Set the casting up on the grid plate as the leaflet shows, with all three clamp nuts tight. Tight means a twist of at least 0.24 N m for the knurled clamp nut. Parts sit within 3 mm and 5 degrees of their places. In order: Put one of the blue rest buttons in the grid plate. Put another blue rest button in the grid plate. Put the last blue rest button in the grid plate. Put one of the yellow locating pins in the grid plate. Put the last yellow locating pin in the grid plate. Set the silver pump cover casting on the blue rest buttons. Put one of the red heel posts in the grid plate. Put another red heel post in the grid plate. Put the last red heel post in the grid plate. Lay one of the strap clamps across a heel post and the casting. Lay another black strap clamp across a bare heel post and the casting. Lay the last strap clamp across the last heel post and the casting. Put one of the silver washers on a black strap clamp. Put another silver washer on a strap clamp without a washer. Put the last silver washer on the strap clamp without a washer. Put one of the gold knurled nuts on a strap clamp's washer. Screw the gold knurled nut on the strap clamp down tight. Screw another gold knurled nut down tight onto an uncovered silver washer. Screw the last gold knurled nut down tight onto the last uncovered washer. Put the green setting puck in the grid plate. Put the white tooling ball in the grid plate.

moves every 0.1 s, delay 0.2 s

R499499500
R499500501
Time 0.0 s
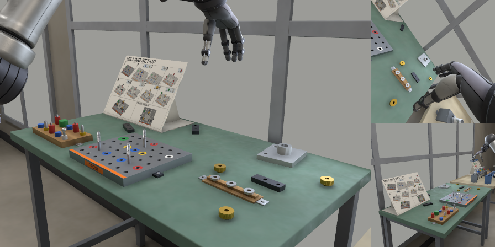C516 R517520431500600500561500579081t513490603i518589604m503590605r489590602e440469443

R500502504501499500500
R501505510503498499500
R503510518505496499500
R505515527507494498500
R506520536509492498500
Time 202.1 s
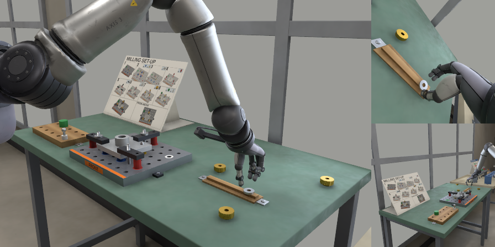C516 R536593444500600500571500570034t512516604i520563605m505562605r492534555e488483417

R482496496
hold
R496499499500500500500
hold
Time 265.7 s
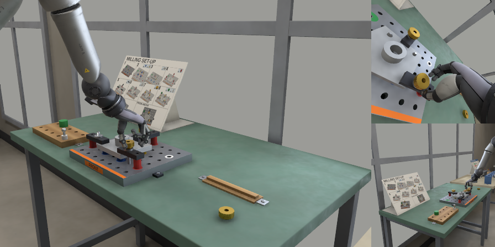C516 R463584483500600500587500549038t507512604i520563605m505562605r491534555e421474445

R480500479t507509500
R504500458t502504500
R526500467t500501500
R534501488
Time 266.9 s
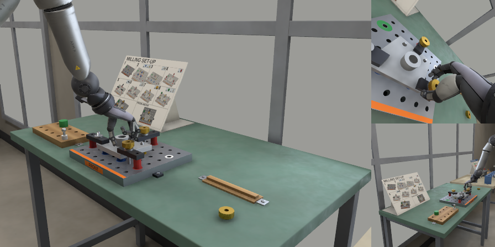C516 R457584482500600501587499550039t514516604i521567606m506569606r491534555e419472445

R517500520m499495499
R494499541m500499500
R471500532e483498530
R462499511t507504501e488493508
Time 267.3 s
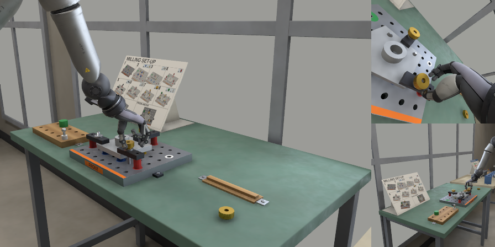C516 R463584483500600500587500549037t507512604i520563605m505562605r491534555e420474446

R480499479t508509501
R502499457t503503500
R512500459t500501500
R508501470t499499500m498492498
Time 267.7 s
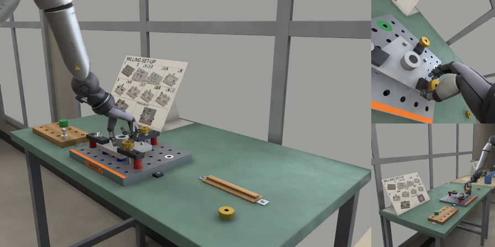C516 R456584483500600500587499550037t514517605i520563605m507570607r491534555e419472445

R501501483m499494499
Ri497489500m500498500
Ri498489499m500501500
Ri499488499m500501500
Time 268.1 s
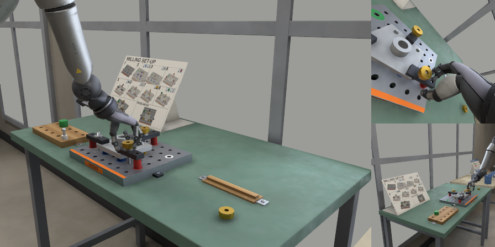C516 R459584476500600501587500549037t513516605i520569606m505562605r491534555e421473438

R500500500i499488498
R512500507i500488498
R521500518i500488498
R513499536
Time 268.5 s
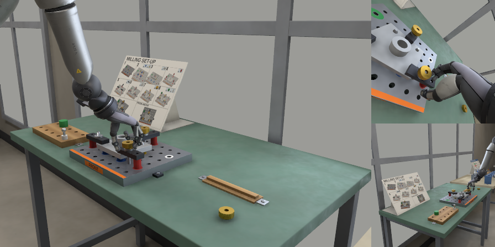C516 R460585476500600500587500549034t513516605i519561605m505563605r491534555e422473439

R493499547i500498500
R471499533i500505501
R461499510t507504500i501507501
R477498481t515509501i501507501
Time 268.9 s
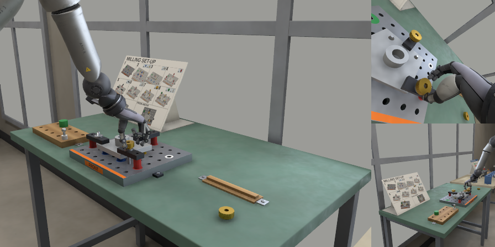C516 R461585485500600500587500549038t500509604i519556604m505563605r491534555e419474449

R501500460t505504500
R514500473t501501500
R514502494t499504500i500496500m498497499
R506501508t498505500i498499500m499500499
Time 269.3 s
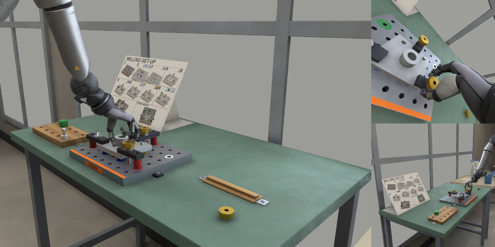C516 R457584481500600501587500550039t514517605i522568606m506569606r491534555e420473443

Rt499505500
R499499507t499505500
Rt500503499i499496499m500497499
Rt501514496i499490498m500491498r500500499
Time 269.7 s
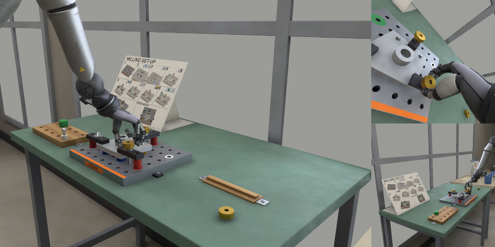C516 R459585483500600500587500549035t512520605i520566606m505569605r491534555e420473446

Rt503526490i499484497m500485497r500500497
Rt504534484i499483495m499484495
Ri498484496m499488496
Rt504534484i498483495m499487496r500500498
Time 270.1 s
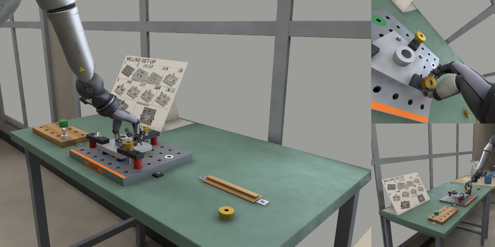C516 R459585483500600500587500549024t513523604i520560604m505561604r491534553e420474446

Rm500487496r500500498
Rr500500498
Rr500501498
hold
Rr500501498
hold
Re494499508
Rr500501498e488498518
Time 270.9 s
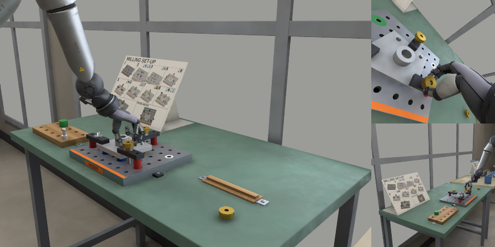C516 R459585483500600500587500549024t512523604i521559605m505561604r491535548e420474446

Re482498526
Re480499530
Re479501530
Re479503530
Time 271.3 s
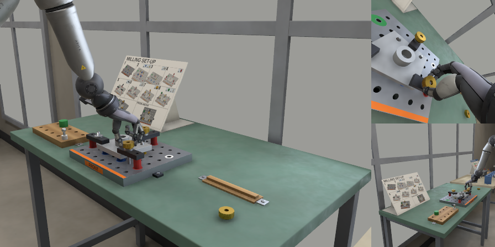C516 R459585483500600500587500549024t513523604i521559605m505560604r491536547e415473452

Re478505530
Re477507531
Re475509532
Re474512534
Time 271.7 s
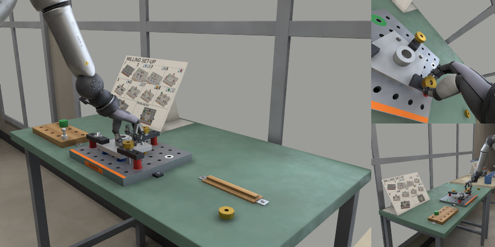C516 R459585483500600500587500549024t513523604i521559605m505560604r491536547e409474461

R501499501500501500500e472515535
R501499501500507500500e472514531
R501499501500515500500
R501499501500522500500
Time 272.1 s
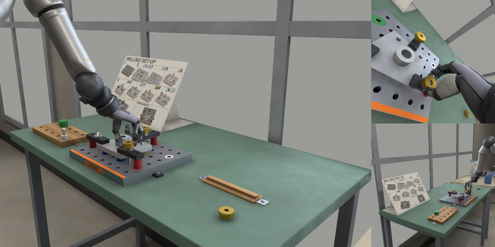C516 R459585483500600500588500548024t512523604i521559605m505560604r491536547e401478472

R501499500500526499500
R501499500500526499500
R501499499500524499500t509534484
R501499499500522500500
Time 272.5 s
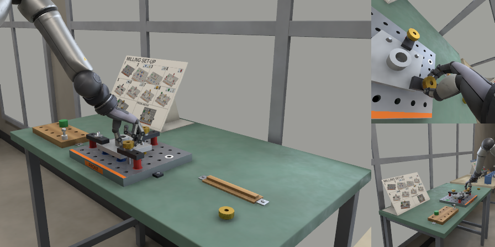C516 R459585483500600500596500526024t508523604i521558604m506561604r491536547e394481477

R501499498500520500500
R501499498500517500500t513534484m499485495
R501499498500513500500
R501499498500511500500
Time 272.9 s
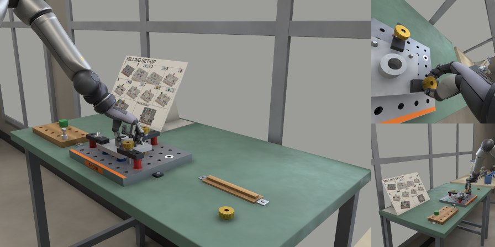C516 R459585484500600500600500506023t507524604i521557604m506562604r491536547e390483480

R501499498500509500500t514534483i496485495
R501499498500508500500
R501499498500508500500
R501499498500508500500
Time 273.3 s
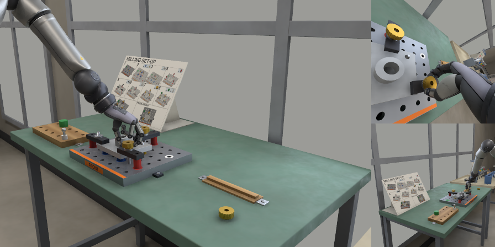C516 R459585484500600500600500496024t508523604i521558604m506561604r491536547e388483481

R500499498500508500500t515535483
R500499497500508500500
R500499497500508500500
R499499499500499500500
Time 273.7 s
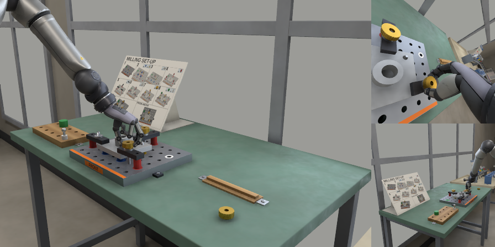C516 R459585484500600500599500490024t508523604i521558605m506561604r491536547e387484482

Rt515535482m498485494
hold
hold
hold
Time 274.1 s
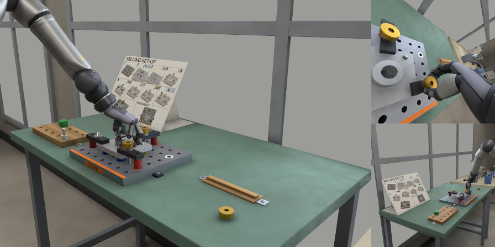C516 R459585484500600500600500491024t511523604i520558605m505561604r491536547e387484481

R500499499t511527489i498488497m500489496
Rt504510498i499496499m500496499
Rt499499500i500501500m500501500
Rt500498500i500502500m500502500
Rt500498500i500503500m500503500
Rt501497500i500504500m500504500
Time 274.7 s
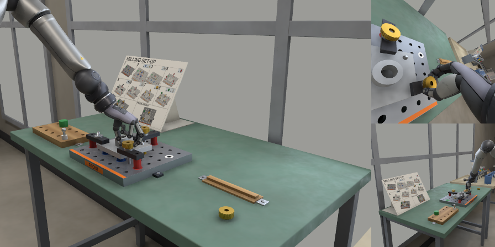C516 R459585484500600500600500491028t510521604i521560605m505563604r491536547e388484481

Rt502491499i499507500m500505500r500499504
Rt502492500m500502501r500497505
Rt501495500i499501500m500499501r500498506
Rt500499500r500499505
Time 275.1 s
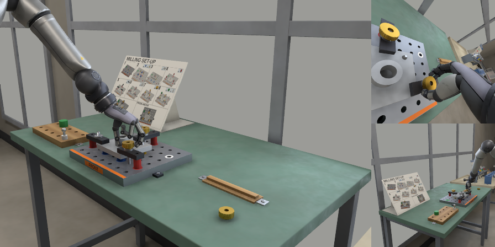C516 R459585483500600500600500490041t512514604i520566605m505568604r491535550e388484481

Rt500501500m500498500
Rr500500502
Rr500500501
hold
hold
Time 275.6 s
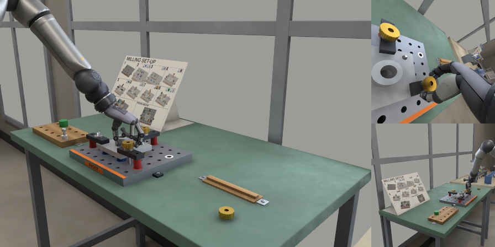C516 R459585483500600500600500491039t512513604i520565605m505565605r491534555e388484481

R501487497i500501500
R506475493500501500500
R517465482500502500500
R529464471500502500500t500499500m500501500
R540470460500503500500
R547479454500504500500
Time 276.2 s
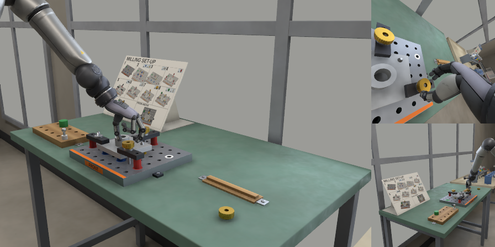C516 R462578481500600500599500489040t512513604i520566605m505565605r491534555e390477475

R550488450500504500500
R551493449500504499500
R551497449500504499500
R551498449499504499500
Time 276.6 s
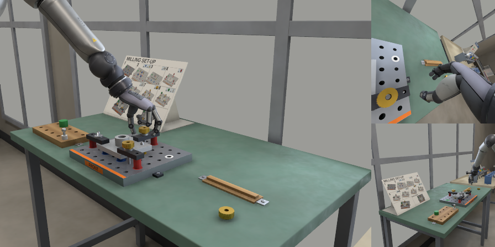C516 R476571467499600501599501486041t512513604i520566605m505566605r491534555e404473464

R551499448499504500500
R552499448499504500500
R552500448500504499500
R551502449500504499500
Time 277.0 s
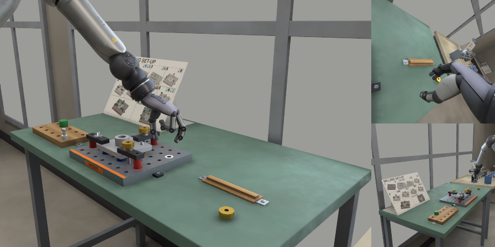C516 R493571451500600500598500482041t512513604i520566605m505566605r491534555e418475451

R550507450500504499500
R549514451500504499500
R545526455500504499500
R540539460
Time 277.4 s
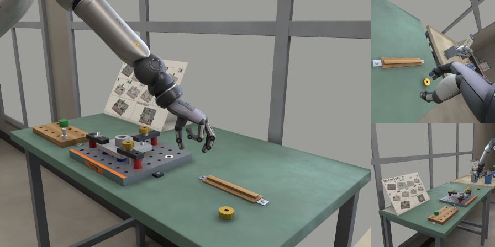C516 R509572435500600500597500477041t512513604i520566605m505566605r491534555e430481437

R530551470499503499500
R520558480
R510554489
R504543495
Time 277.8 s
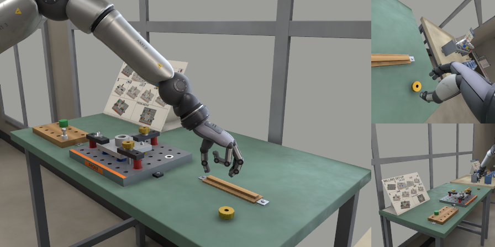C516 R521584423500600500597500474041t512513604i520566605m505566605r491534555e440496429

R500527497
R499513499
R499504500501500500500
hold
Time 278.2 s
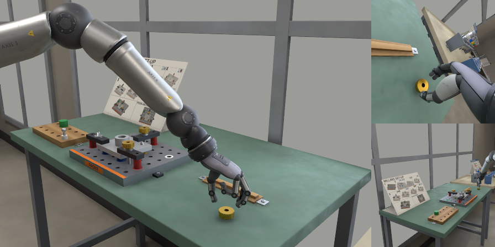C516 R523598421500600499596500473041t512513604i520566605m505566605r491534555e443505430

hold
hold
R499505501
R499510501t500501500
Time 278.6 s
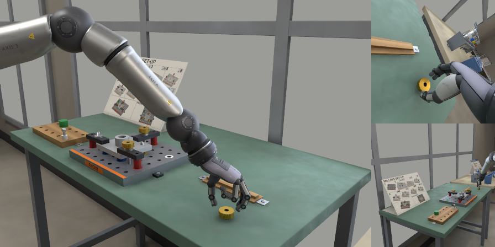C516 R523598421500600500596500473041t512513604i520566605m505566605r491534555e443506429

R499514501t500505500i500498500m500498500
R499513501t500502500
R499509500t500504500m500498500
Rt500499500
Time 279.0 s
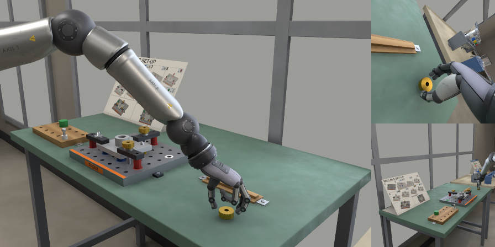C516 R523601421500600500596500473038t512515604i520565605m505565605r491534555e444508430

hold
Rt500503500i500497500m500496500
Rt500504500i500496500m500495500
hold
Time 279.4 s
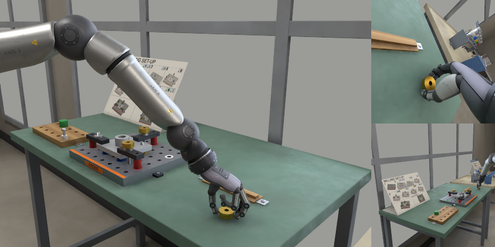C516 R523603421500600500596500473036t512515604i520564605m505564605r491534555e444509430

Rt500504500i500496500m500495500
Rt500499500i500496500m501500500
Rt500501500i500501500m500499500
Rt501507499i500499500m500498499
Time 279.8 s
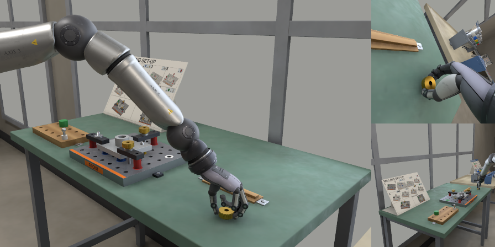C516 R523603421500600500596500473029t513518605i520560605m505559605r491534555e444509430

Rt501512497i500497499m499495498r500500497
Rt501513497i500495499m500494498
Rt501512497i499493499m500493498
Rr500500498
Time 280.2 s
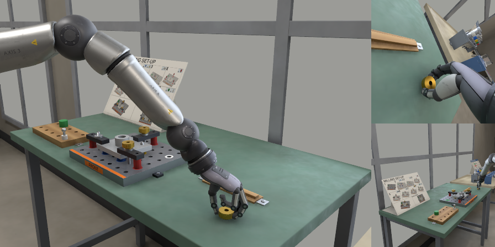C516 R523603421500600500596500473027t513520604i520559605m505559605r491534552e444509430

Rt500511498r500500498
Rr500500498
hold
Rt500512497r500501498
R499497501
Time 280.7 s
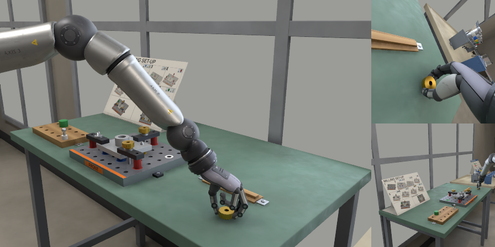C516 R523603421500600500596500473027t513520604i520559605m505559605r491534550e444509430

R499486501
R498471502r500501498
R494453506500498500500e488462495
R488441510500496500500e483451493
R479437518499492500500e477445495
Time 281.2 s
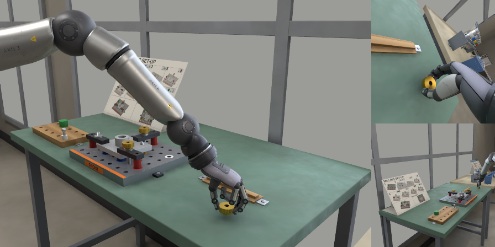C516 R523597422500600500596500474027t513520604i520559605m505559605r491535547e443504430

R471441526500489500500
R461453535500485500500
R454465542500482500500
R449478547500480500500
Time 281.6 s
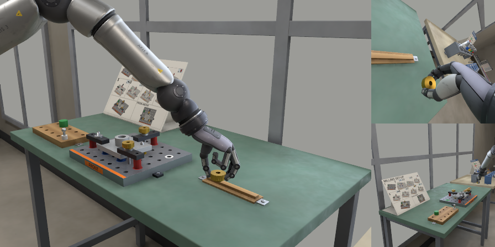C516 R516579429500600500599500484026t513520604i520559605m505559605r491536547e435487430

R447488551500478500500
R446495552500478501500
R445498553500478501500
R445499552500478501500
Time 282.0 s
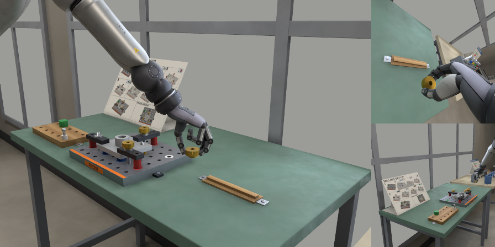C516 R500574444501600500600499506026t513520604i520559605m505559605r491536547e425476435

R444500553500478500500
R445500553500478500500
R445500552500478500500
R445500552500478501500
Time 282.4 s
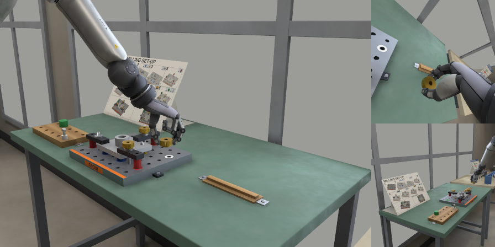C516 R484574460501600500596499529026t513520604i520559605m505559605r491536547e417471444

R445499551500478501500
R445499551500478501500
R445499551500478500500
R445499552500478500500
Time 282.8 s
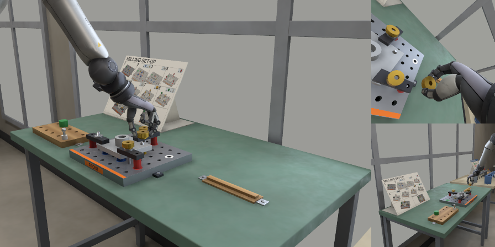C516 R467574476500600500586500550026t513520604i520559605m505559605r491536547e409468451

R445500552500478500500e474498520
R445500552500478501500e476499519
R445502551500478501500e477501518
R446504550500478501500e480504519
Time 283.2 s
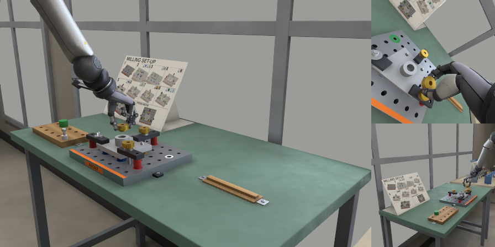C516 R451574493501600500572500569026t513520604i520559605m505559605r491536547e400467457

R449509547501479500500e482508521
R459514538501483500500
R471517526501489500500
R483514514500494500500
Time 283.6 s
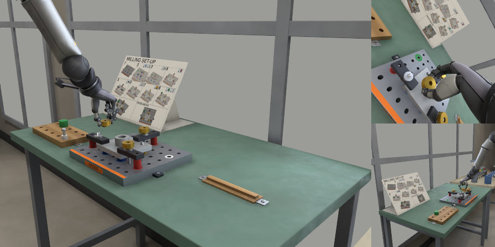C516 R435576508500600500555500584026t513520604i520559605m505559605r491536547e394469464

hold
R496503502
hold
hold
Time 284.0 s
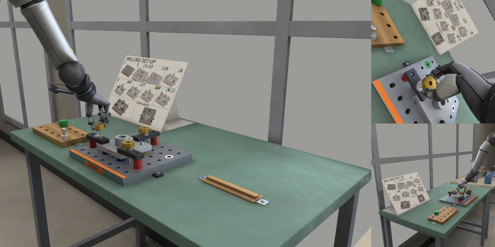C516 R431580511500600500551500586026t513520604i520559605m505559605r491536547e392472468

hold
R499500500
R499502499
R499504499
R499506499
R499506499
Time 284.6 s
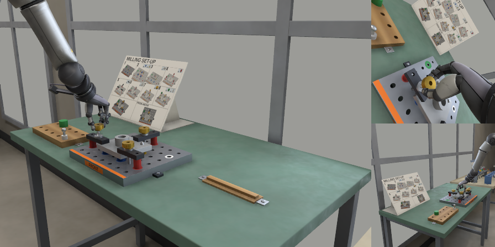C516 R431580512500600500550500586026t513520604i520559605m505559605r491536547e392472469

R499506500
R499505500
R499504500
hold
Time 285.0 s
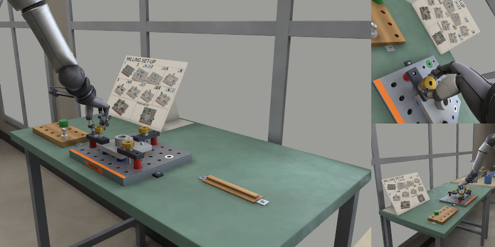C516 R431583511500600500551500586027t513520604i520559605m505559605r491536547e392474471

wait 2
Rt500507498i500497499m500497499
Rt500501500i500499500m500499500
Rt500499500i500501500m500501500
Rt500498500i500503500m500503500
Rt500498500
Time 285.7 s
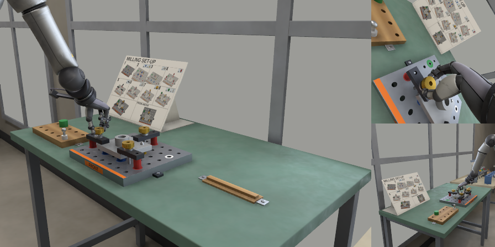C516 R431584511500600500550500586032t512517604i520561605m505561605r491536547e392474471

hold
R501499495i500501500m500501500
R507499484m500501500r500499504
R514499482r500498505
R519499495r500498505
R511499514r500500503
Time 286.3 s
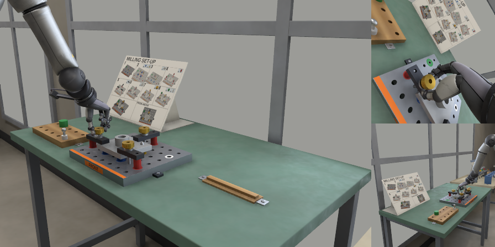C516 R433584509500600500550500586035t512516604i520565605m505562605r491534550e394474470

R487499529
R465499527500500500500r500500502
R457499507r500500502
R470499486t507505500
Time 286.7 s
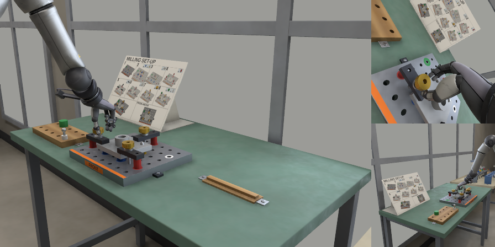C516 R433584513500600499551501586039t506511604i520562605m505562605r491534553e394475471

R504500469t505505500
R532500472t501502500e531497487
R542500492e540503489
R529501513t499500500m498491499e526507498
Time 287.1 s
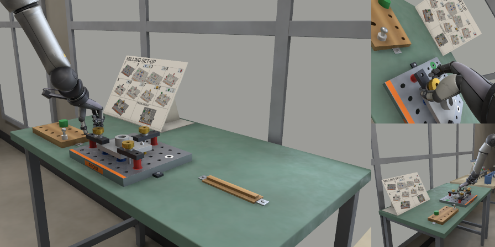C516 R429583510500600501550499587038t513516604i521564605m507570606r491534555e391473471

R496500529m499497499e495507510
R468499529m500499500r500500501e469504516
R457499507m500501500e458499512
R469499485t508506500e471495504
